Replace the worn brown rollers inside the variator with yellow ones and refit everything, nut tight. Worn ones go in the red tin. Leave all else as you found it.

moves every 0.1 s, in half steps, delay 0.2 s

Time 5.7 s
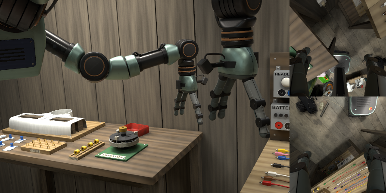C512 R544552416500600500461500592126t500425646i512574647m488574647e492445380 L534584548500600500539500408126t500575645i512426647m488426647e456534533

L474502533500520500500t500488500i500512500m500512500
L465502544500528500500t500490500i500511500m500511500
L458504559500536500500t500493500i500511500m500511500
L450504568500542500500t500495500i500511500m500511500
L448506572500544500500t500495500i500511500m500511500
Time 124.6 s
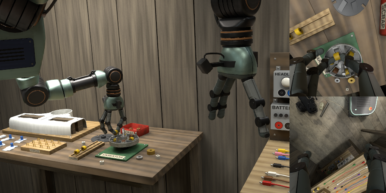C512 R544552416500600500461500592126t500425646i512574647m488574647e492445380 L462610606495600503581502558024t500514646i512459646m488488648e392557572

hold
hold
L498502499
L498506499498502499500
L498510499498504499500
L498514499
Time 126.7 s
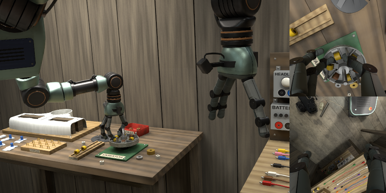C512 R544552416500600500461500592126t500425646i512574647m488574647e492445380 L462616606496600502583503556032t500520645i512459646m488483647e392557570

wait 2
L498494499
L498488499
L497480501
L497472501
L499466497500494500500
L500466496500486500500
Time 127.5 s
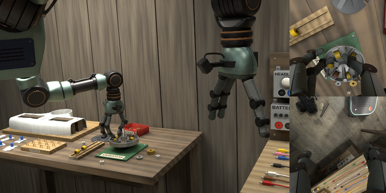C512 R544552416500600500461500592126t500425646i512574647m488574647e492445380 L462614606496600502583502556032t500519645i512459646m488483647e392557571

L503472493500470500500
L506480490501452498500
L509488482499430497500
L511494478499414497500
L512498475501406498500
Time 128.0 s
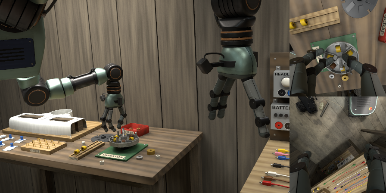C512 R544552416500600500461500592126t500425646i512574647m488574647e492445380 L462607604496600502569502572032t500519645i512459646m488483647e392556572

L512500475501404498500
L511500477499404497500
L511502477498402499500
L510502474498402499500
L510500474497404501500
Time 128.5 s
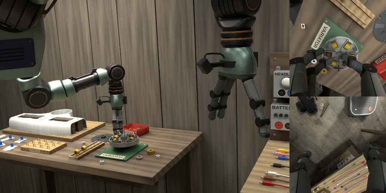C512 R544552416500600500461500592126t500425646i512574647m488574647e492445380 L466607598498600498486502599032t500519645i512459646m488483647e394558569

L511502477497406501500
L510504480497414501500
L507510483497430501500
L505516487499448502500
L502522494500472500500
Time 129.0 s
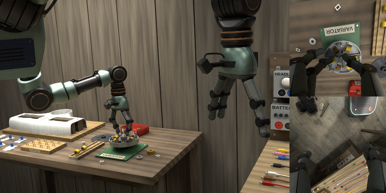C512 R544552416500600500461500592126t500425646i512574647m488574647e492445380 L470608592500600495418503557032t500519645i512459646m488483647e396560564

L500526496500488500500
L498526499500496500500
L498522499
L497516501
L496510500
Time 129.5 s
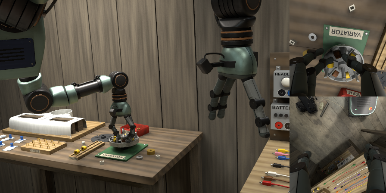C512 R544552416500600500461500592126t500425646i512574647m488574647e492445380 L470614590500600495409502541031t500519645i512459646m488483647e397561561

L498504499
hold
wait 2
Lt500496500m500503500
L497498501
Lt500496500m500503500
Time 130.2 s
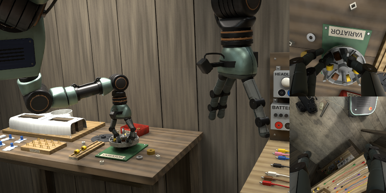C512 R544552416500600500461500592126t500425646i512574647m488574647e492445380 L470616590500600495409502541031t500519645i512459646m488483647e397561561

Lm500504500
hold
hold
Lt500498500m500504499
Lt500497501m500505499
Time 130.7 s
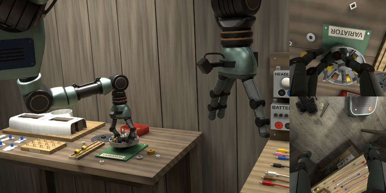C512 R544552416500600500461500592126t500425646i512574647m488574647e492445380 L470616590500600495409502541025t500515645i512459646m488486647e397561561

Lt500496501m500505499
Lm500506498
Lt500496499
Lt500497498
hold
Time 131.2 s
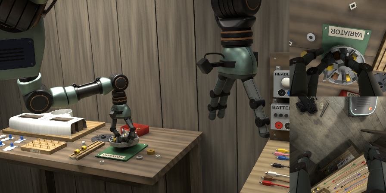C512 R544552416500600500461500592126t500425646i512574647m488574647e492445380 L470616590500600495409502541024t500514647i512459646m488487647e397561561

L498496499
L498488499
L497478501
L499470502
L502460507501498498500
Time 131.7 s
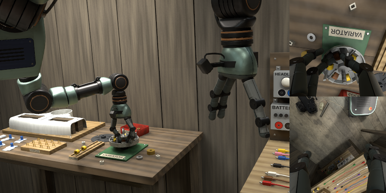C512 R544552416500600500461500592126t500425646i512574647m488574647e492445380 L470616590500600495409502541024t500514646i512459646m488488647e397561561

L509452516501496496500
L520446531504492495500
L531442547507486494500
L536450568509482493500
L536464583511478489500
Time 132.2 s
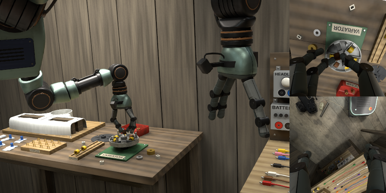C512 R544552416500600500461500592126t500425646i512574647m488574647e492445380 L473605593503600496408504538024t500514646i512459646m488488647e399559565

L530486593510476485500
L524504602511474483500
L520522609511474483500
L516530607511474483500
L515532609512474481500
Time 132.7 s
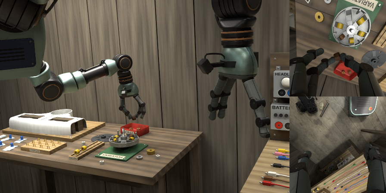C512 R544552416500600500461500592126t500425646i512574647m488574647e492445380 L481598613511599505403510522024t500514646i512459646m488488647e404553576

L515534605512474481500
L513538593509478482500
L509540575508482486500
L505540547506488491500
L503538525504494495500
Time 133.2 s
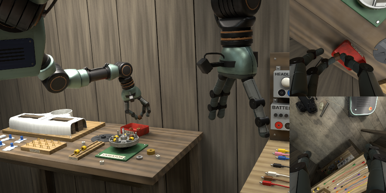C512 R544552416500600500461500592126t500425646i512574647m488574647e492445380 L486606641523596518403524501024t500514646i512459646m488488647e409546583

L501528509501498496500
L499518502
hold
hold
hold
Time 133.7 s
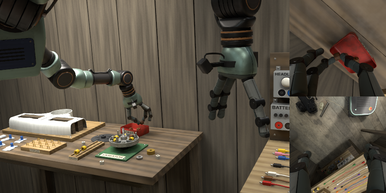C512 R544552416500600500461500592126t500425646i512574647m488574647e492445380 L488615651528593522405530494024t500514646i512459646m488488647e415544584

L496500499499492497500
L494500500495480496500
L492500499488462491500
L491498501484446487500
L488500502479430481500
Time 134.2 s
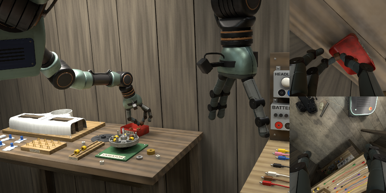C512 R544552416500600500461500592126t500425646i512574647m488574647e492445380 L488616651528593523405531490024t500514646i512459646m488488647e414544584

L487500501476420480500
L485500500474414479500
L485500500474412479500
L485502500474412479500
L487500499474414479500
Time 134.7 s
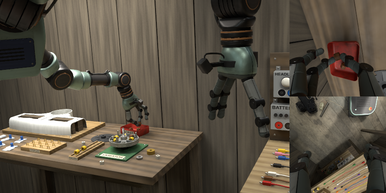C512 R544552416500600500461500592126t500425646i512574647m488574647e492445380 L485616651528593522438535430024t500514646i512459646m488488647e412545584

L487500501475412477500
L485502500476412480500
L487504501478420480500
L489506500478426480500
L491512501482444485500
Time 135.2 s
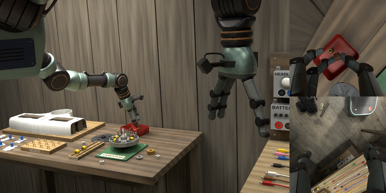C512 R544552416500600500461500592126t500425646i512574647m488574647e492445380 L482617651528593523505522403024t500514646i512459646m488488647e409546585

L492518499488460491500
L494522498493476495500
L497520497
L498514499
L500508500
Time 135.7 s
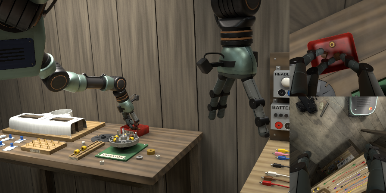C512 R544552416500600500461500592126t500425646i512574647m488574647e492445380 L480621652528593523556504417024t500514646i512459646m488488647e409546584

L498504499500500500500
hold
hold
Lt500504499m500497499
Lt500503499
